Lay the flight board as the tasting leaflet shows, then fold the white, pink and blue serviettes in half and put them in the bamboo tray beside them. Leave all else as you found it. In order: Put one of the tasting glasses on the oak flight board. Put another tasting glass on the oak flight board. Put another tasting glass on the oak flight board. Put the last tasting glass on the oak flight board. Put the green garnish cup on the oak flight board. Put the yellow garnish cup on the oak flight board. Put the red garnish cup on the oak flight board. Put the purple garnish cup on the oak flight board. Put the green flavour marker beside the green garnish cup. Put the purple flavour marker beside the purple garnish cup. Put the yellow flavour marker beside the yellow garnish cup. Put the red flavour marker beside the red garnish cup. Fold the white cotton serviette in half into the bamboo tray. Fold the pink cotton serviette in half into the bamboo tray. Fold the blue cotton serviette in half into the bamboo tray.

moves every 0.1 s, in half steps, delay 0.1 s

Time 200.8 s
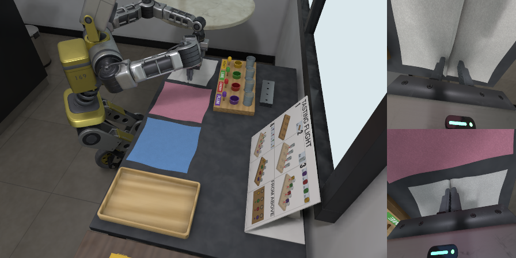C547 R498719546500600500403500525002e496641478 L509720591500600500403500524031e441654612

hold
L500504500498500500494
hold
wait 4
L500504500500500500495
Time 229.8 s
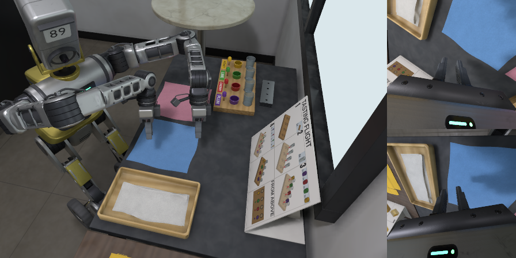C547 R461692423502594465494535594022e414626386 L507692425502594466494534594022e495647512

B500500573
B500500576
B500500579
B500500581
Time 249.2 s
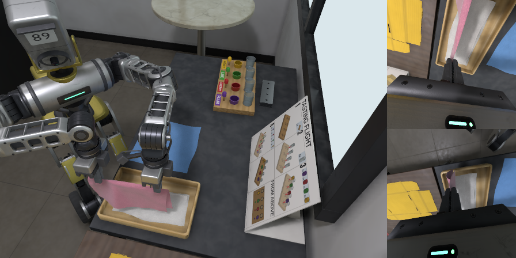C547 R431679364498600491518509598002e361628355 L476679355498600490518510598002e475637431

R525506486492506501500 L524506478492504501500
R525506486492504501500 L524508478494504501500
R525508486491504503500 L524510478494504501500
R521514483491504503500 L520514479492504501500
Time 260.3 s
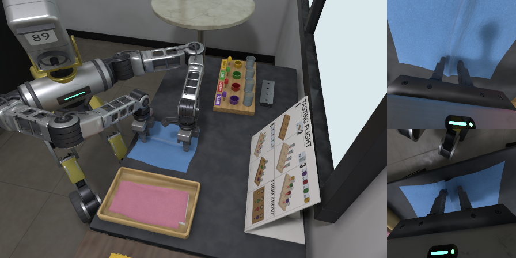C547 R451720443500600500526500597025e407649388 L495720431500600500526500596024e503654502

hold
hold
R500508500500500500494 L500506500500500500495
hold
hold
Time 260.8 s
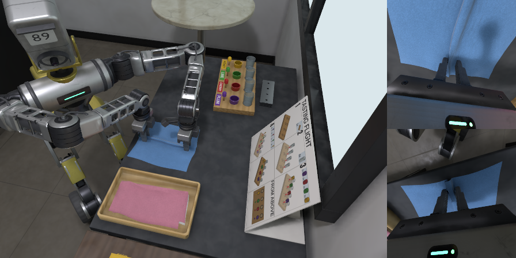C547 R451720443501600500526500597020e407649388 L495720431500600500526500596020e503654502

hold
R500508500500500502494 L500506500500500500494
hold
R500508500500500500500
hold
R500508500500500500495 L500506502500500502495
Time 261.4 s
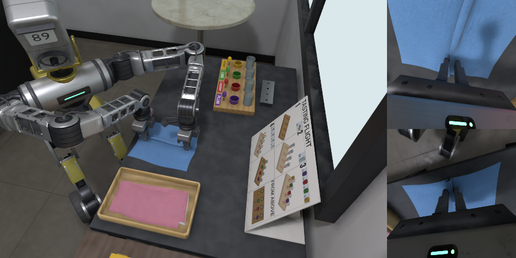C547 R451720443500600500526500597015e407649388 L495720431501600500526500596015e503654502

hold
hold
hold
R498508500500500500496 L500506500502498500497
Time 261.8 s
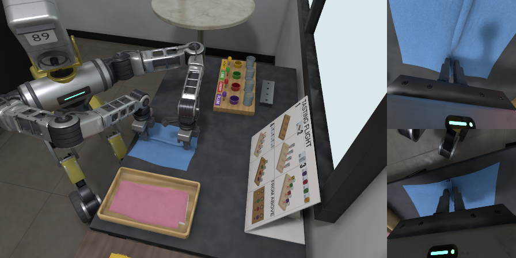C547 R451720443500600500526500597012e407649388 L495720431500600500527500596010e503655502

hold
L500506502500500500500
hold
R500508500500500502495
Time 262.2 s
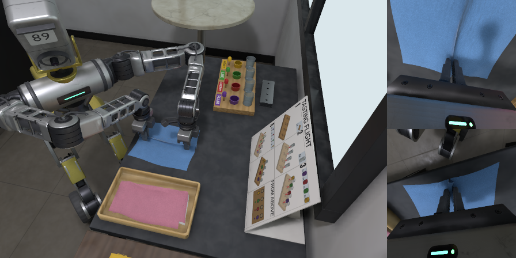C547 R451720443501600500526500596010e407649388 L495720430500600500526500597006e503654502

hold
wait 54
R498504500 L500502502
R498498500 L500496502
R498494500 L502490502
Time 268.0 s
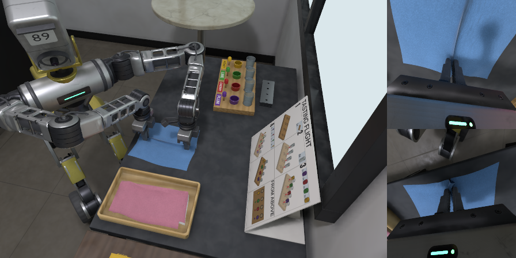C547 R451719443500600500526500596007e407649388 L495720431500600500526500597006e503654502

R500488500 L500486500500500500495
R500482500 L500484500
R500478500 L500480500
R500470500 L500470500
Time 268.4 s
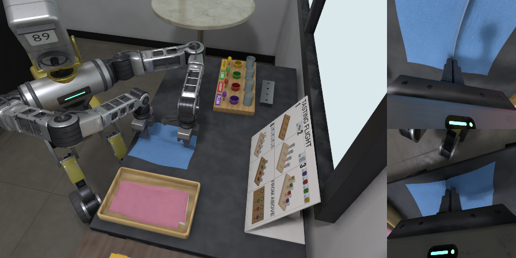C547 R451717443500600500526500596002e407648388 L495717431500600500526500597002e503654502

R500462500 L500460500
R500454498 L500452498
R501446496 L500448498
R499444496 L499446496
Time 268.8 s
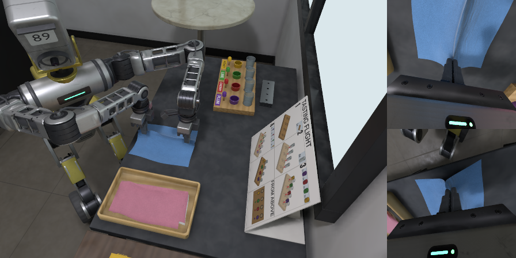C547 R451709443500600500526500597002e406644387 L495708431500600500526500597002e502652502

R499444496498500500500 L499444494498500500500
R499444494 L499444492
R499446492498500502500 L499444492498500502500e499478494
R500446490498500502500 L499446492e498474489
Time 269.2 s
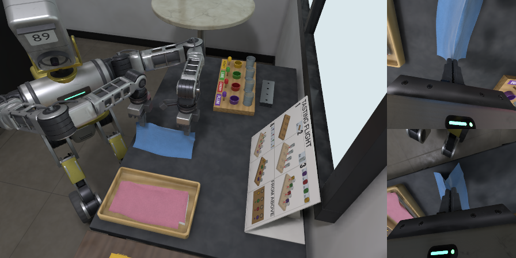C547 R451694441500600499526501596002e404636387 L495694429500600499526501597002e502647501

R500446490 L500446490
R497448481498500502500 L497448481498500500500
R497452471496500501500 L497454471496500501500
R496466461 L494466461496500501500
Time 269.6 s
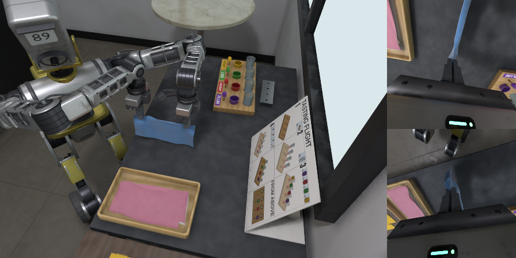C547 R450682438499600497526503596002e401631387 L495682426499600497526503597002e502643497

R494478450496498501500 L494478452
R491488446 L493488446496500501500
R493496444496500501500 L493496444
R493498442496500501500 L493498444496498501500
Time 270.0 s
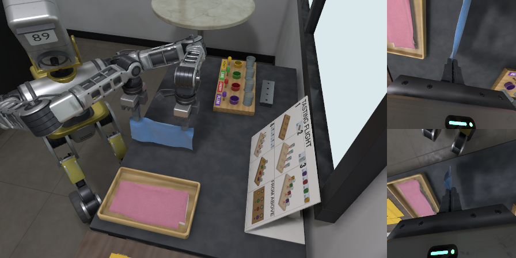C547 R449678428498600495525506597002e398630382 L494678416498600495526506596002e502640489

R491498442 L493498444
R491498444496498499500 L493498446496500499500
R493498444496498501500 L491498444496500499500
R493498444496500501500 L491498444496498501500
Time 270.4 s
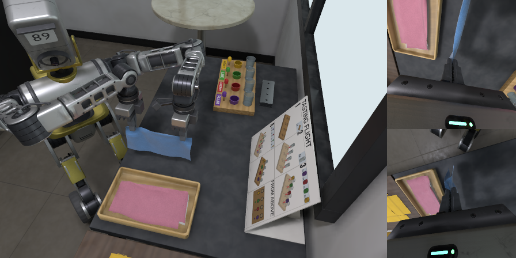C547 R447677415498600492525508597002e393630375 L492677404498600493525508596002e501638478

R491498442496500501500 L493498444496498501500e487488455
R491500444 L493500444
R493500444498500502500e473498477 L491500444496500499500
R491500442496500501500 L491500444496500501500
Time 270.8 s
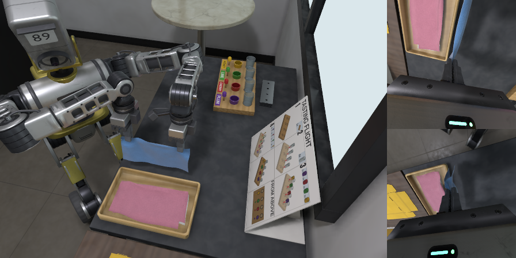C547 R446677403497599490524511596002e387631369 L490677392497599490524510597002e498636467

R491500444 L491500444496500501500
R491502444498500500500 L491502444
R491502442498500500500 L493502444498500500500
R491502444496498501500 L493502444496500499500
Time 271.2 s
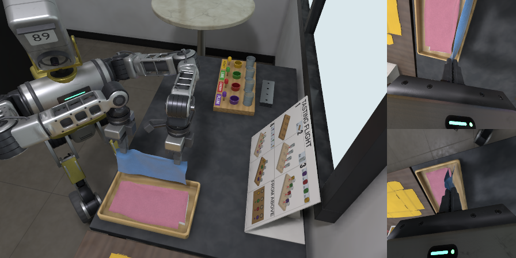C547 R443677388497599488524513596002e380632363 L488677377497599488524512596002e493636453

R493502444 L491502444
R493500444 L491502446496498501500
R491500442498500500500 L491502444
R493502444496500501500 L493502444
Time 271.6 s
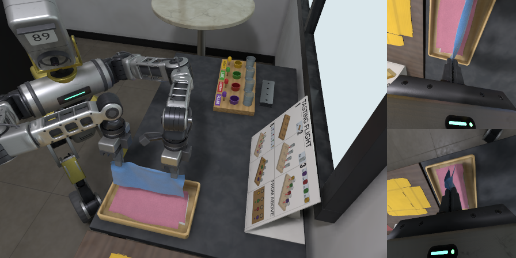C547 R442677376497599486523515596002e375633359 L486678365496599486523515596002e486637442

R493502446 L493500446496500499500
R494500452498500500500 L494500452
R492500460498500500500 L494502461
R495502469 L495502469
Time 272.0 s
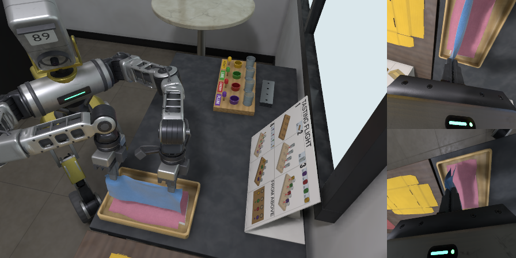C547 R440678364496599484523516596002e372634357 L485678354496599484523516596002e476639431

R498500477498500500500 L497500479498500500500
R500500490 L500500490
hold
R500500500
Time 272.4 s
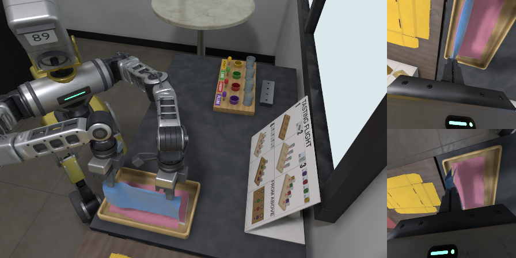C547 R439678360496598483523517596002e371635357 L484678350496599483523517596002e472639428

hold
hold
hold
hold
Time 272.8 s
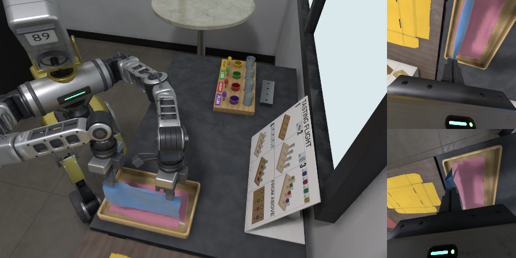C547 R439678360496598483523517596002e371635357 L484678350496599483523517596002e472639428

hold
hold
hold
hold
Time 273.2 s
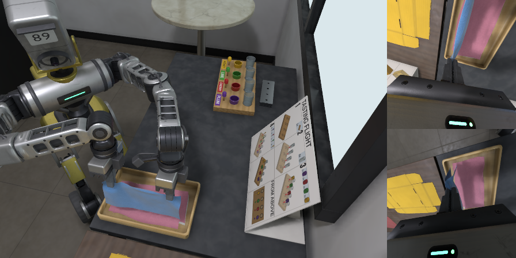C547 R439678360496598483523517596002e371635357 L484678350496599483523517596002e472639428

hold
hold
hold
hold
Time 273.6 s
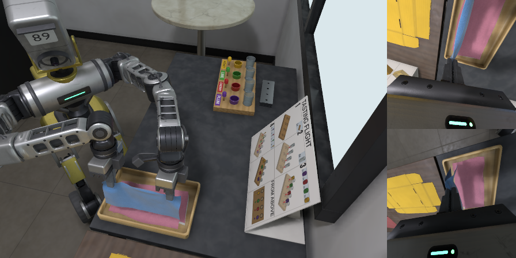C547 R439678360496598483523517596002e371635357 L484678350496599483523517596002e472639428

hold
hold
hold
R500506498 L498506498498500502500
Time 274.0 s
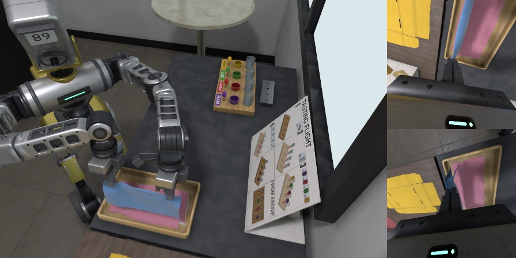C547 R439678360496598483523517596002e371635357 L484678350496599483523517596002e472639428

R499514496498500502500 L499514494
R497522491494500501500 L498522489496500501500
R498526488494500501500 L496526489494500501500
R498528488493500503500 L498528489492500501500
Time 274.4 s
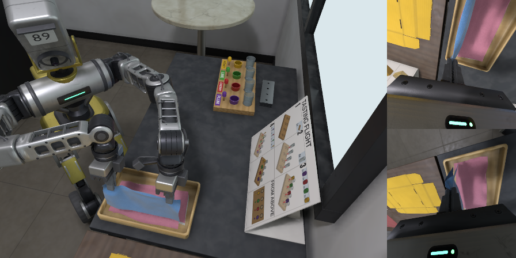C547 R439681359496598480523520595002e371636356 L484681348495598481523520595002e473641428

R498530489493500503500 L500530490491500503500e518508511
R499532496492500501500 L499532496491500503500e524510514
R500530502492500501500 L500530502491500503500e531514521
R503528509491500503500 L503528509491500503500
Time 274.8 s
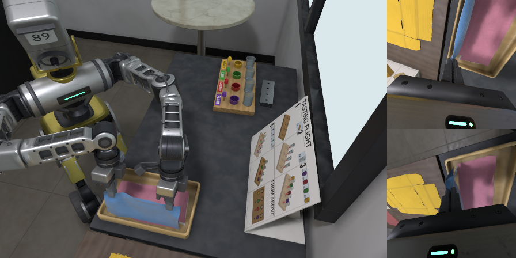C547 R439688357494597475523526594002e371638355 L483688347494597475523526594002e478644431

R504526515489500502500 L504524513489500502500
R503524519489500502500 L503522519489500502500
R505520521491500503500 L505520521491500503500
R506518523491500503500 L505518521491500503500
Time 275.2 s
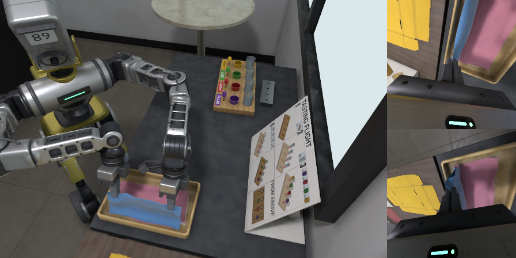C547 R439694361492594468522533592002e374639357 L484694350493594468522533592002e486647439

R505520521491500503500 L505520521491500503500
R504520523492500501500 L504520523493500503500
R504520523494500501500 L504520523493500503500
R504520523493500503500 L504518523492500501500
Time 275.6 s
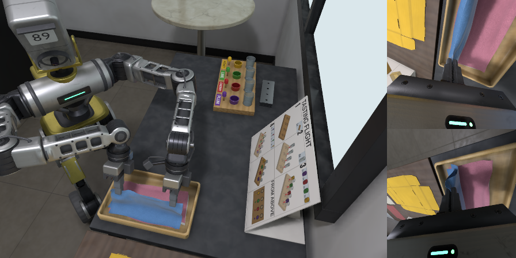C547 R441699366491592461522540589002e380641359 L485699356491592461521540589002e494650449

R505520521491500503500 L507520521492500501500
R505520521492500501500 L505520521493500503500
R504520523494500501500 L505520521493500503500
R504518523493500503500 L504520523491500503500
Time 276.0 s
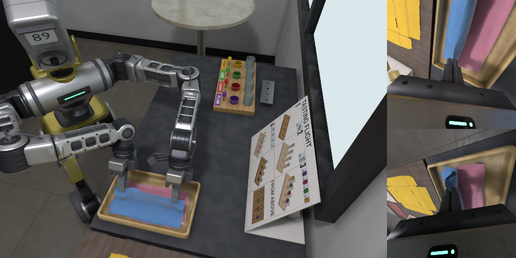C547 R442703371490589457521545587002e383642362 L486702360490590457521544587002e497652455

R505518521491500503500 L506520523491500503500
R505520521492500501500 L506518523492500501500e513506533
R504520523494500501500 L505520521494500501500
R504520523493500503500 L505520521493500503500
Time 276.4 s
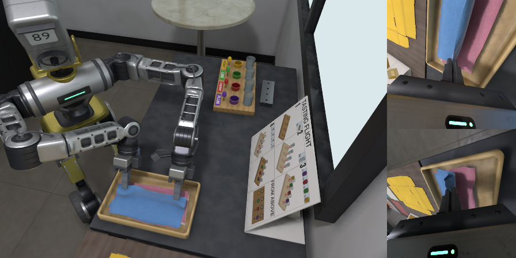C547 R443707376488587451520550584002e388643365 L487707365489587451520550584002e500655463

R506520523491500503500 L504520523491500503500
R506518523492500501500 L506516523492500501500
R504514523494500501500 L504516523494500501500
R503512519496500501500 L503512519496500501500
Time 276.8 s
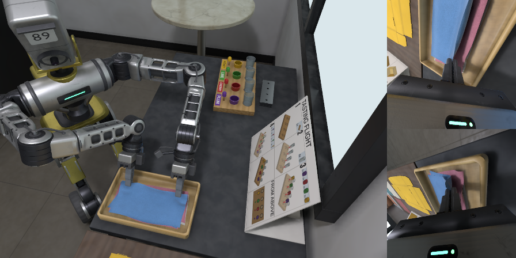C547 R444711381487583446520555581002e394645370 L488711370487583446519555581002e503658470

R502508512496500501500 L504508513496500501500
R501504506 L503504507
hold
hold
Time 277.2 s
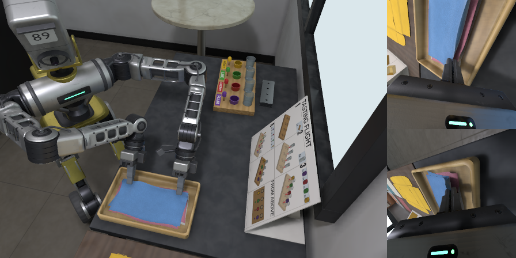C547 R444713383486582444519557580002e397647372 L489713373487582444519557580002e503659475

R502496502500498500520 L500496502500500500520
R502492502 L500492502
R500494502500500500500 L502494502
hold
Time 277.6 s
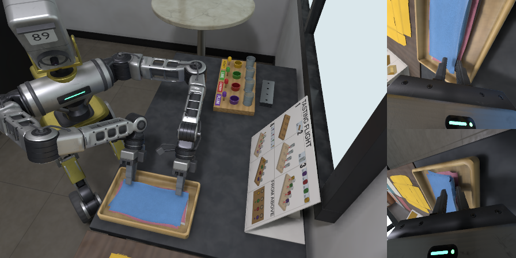C547 R444712384487582444519557580022e397646372 L489711373487582444519557580022e504659475

hold
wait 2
R501496504 L499496504
R503490509 L501490508
R502486511 L503486509
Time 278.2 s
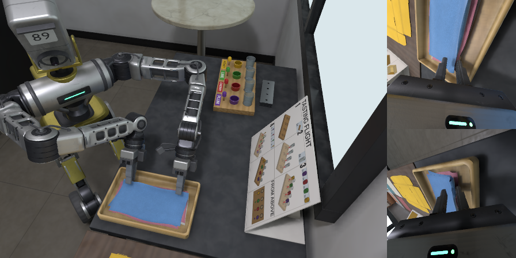C547 R444711384487582444519557580022e397646373 L489711374487582444519557580022e504659475

R502486511 L502488511
R502484512e506482513 L502484512
R503480517e505472517 L503478517
R504470525 L506468525
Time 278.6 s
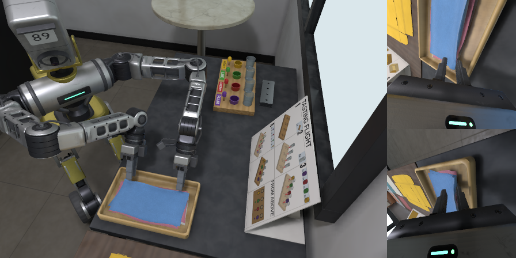C547 R445708387487582444519557580022e398643374 L490707376487582444519557580022e504658478

R507462534504500499507e505472519 L507462534504500499507
R506458539509500497500e501470516 L503458541509500497500
R503458545512500498510e499468516 L503460545512500498511
R501460547517500497500e496472510 L502462547517500497500
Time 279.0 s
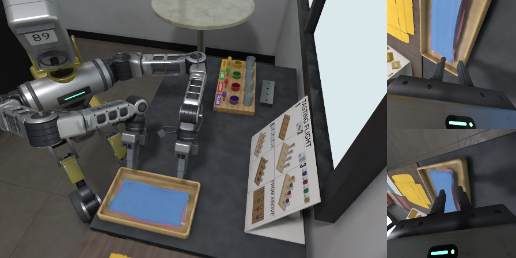C547 R446698396488585449520552583039e398635379 L491698386488585449519552583039e504653485

R500462549519500495517e493476505 L501462547519500495519
R496462548519500495500e490468509 L498462548519500495500
R494464550517500497524e490468511 L498462550519500497523
R492464549515500496500e493478507 L496462548517500497500
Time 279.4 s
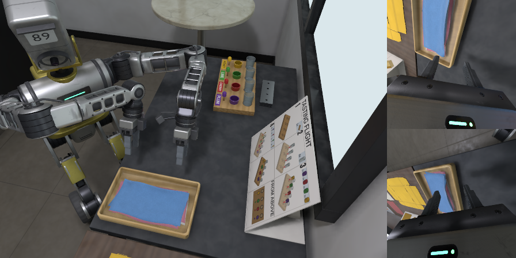C547 R446690406491591460521541589070e397630381 L491690395491591460521541589071e504650488

R488464549515500496520e495486503 L497464546515500496520
R487466544515500496500e494488501 L497466544515500496500
R489470541514500498509e495488503 L496470540515500496508
R493476531510500500500e497486508 L495478530511500498500
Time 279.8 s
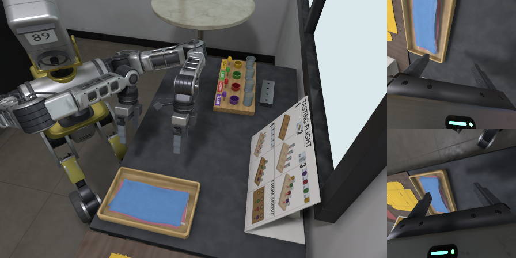C547 R443683416494595470522530593110e396626382 L490682405493595471522530593110e503646491

R494484521506500499500e497484508 L497484520506500499500
R498492512e495490503 L500492510
R499498504
hold
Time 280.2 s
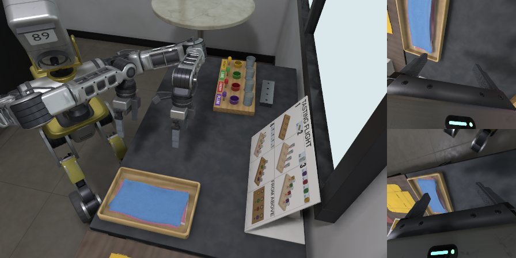C547 R442680420494597475522526594110e395623383 L489680409494597475522526594110e503644492

L500500500
L498500498500500500490
L493504491502500500500
L487508480504500499476
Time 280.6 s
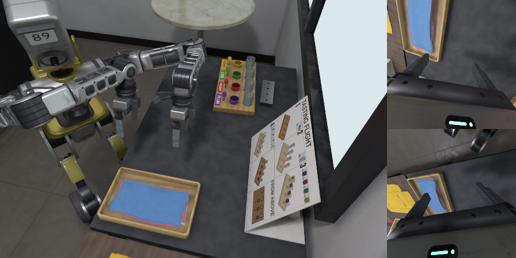C547 R442680420494596474522526594110e395623383 L489680409494597475522526594100e503644492

L481512465507500497500
L475516455509500497478e495482441
L472518451510500500500e491480432
L472516449511500498478
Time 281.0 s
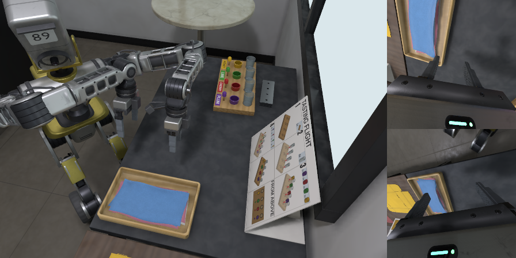C547 R442680420494596474522526594110e395623383 L485683400496598481522520595057e502641483

L470516448511500498500
L470516448509500497478
L470518448509500497500
L472520449511500498496
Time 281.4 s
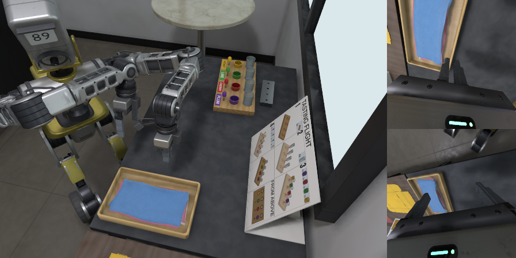C547 R442680420494596474522526594110e395623383 L478686389497599488523512597012e499639466

L471530457511500498500
L471540467509500497500
L472548473506500499500
L475554480506500499500
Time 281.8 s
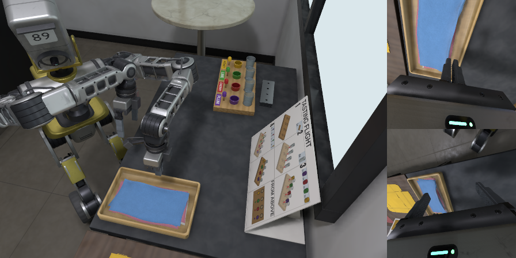C547 R442680420494596474522526594110e395623383 L471695379499600497523503597005e493642450

L480554489504502499500e490518476
L486550498504500499500e494512487
L495540505
L499526506
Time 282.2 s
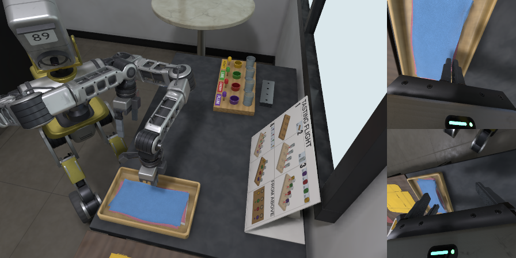C547 R442680420494596474522526594110e395623383 L468705378500600500523500597005e491645446

L501516506
L501514506
L501512504
L501512504
